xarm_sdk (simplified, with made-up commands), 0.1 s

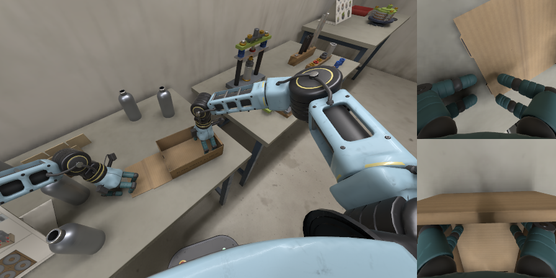R 514 -117 16, 0 0 -100, -98 -21 0, 87, tips 19 -52 131, 19 52 131, -19 52 131, -19 -52 131. L 407 205 -1, -9 -32 -94, -17 -93 33, 27, tips 19 23 110, 19 -21 108, -19 -22 108, -19 22 109. Base. Camera 122 -20 573, 59 -18 -79, -28 -96 0
right.set_servo_cartesian([514.0, -116.6, 16.0, -180.0, 0.1, -77.8])
right.set_gripper_position(666)
right.move_thumb(18.6, -51.9, 130.9)
right.move_index(18.6, 51.8, 131.0)
right.move_middle(-18.6, 51.9, 131.0)
right.move_ring(-18.6, -51.7, 131.1)
left.set_servo_cartesian([407.0, 204.6, -1.3, 160.9, 1.7, -10.7])
left.set_gripper_position(209)
left.move_thumb(18.6, 22.6, 109.6)
left.move_index(18.6, -21.1, 107.7)
left.move_middle(-18.6, -22.1, 108.3)
left.move_ring(-18.6, 22.2, 109.1)
base.move(0.0, 0.0, 0.0)

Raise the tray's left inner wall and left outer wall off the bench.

right.set_servo_cartesian([512.6, -117.8, 4.2, -180.0, -0.1, -77.6])
right.set_gripper_position(639)
right.move_thumb(18.5, -49.9, 130.9)
right.move_index(18.6, 50.9, 131.2)
right.move_middle(-18.6, 49.9, 132.0)
right.move_ring(-18.6, -48.9, 131.1)
left.set_servo_cartesian([416.9, 194.3, -2.9, 160.7, 1.9, -10.7])
left.set_gripper_position(228)
left.move_thumb(18.6, 22.7, 109.7)
left.move_index(18.6, -23.9, 109.8)
left.move_middle(-18.6, -22.7, 109.1)
left.move_ring(-18.6, 22.1, 109.2)
base.move(0.0, -0.1, 0.0)
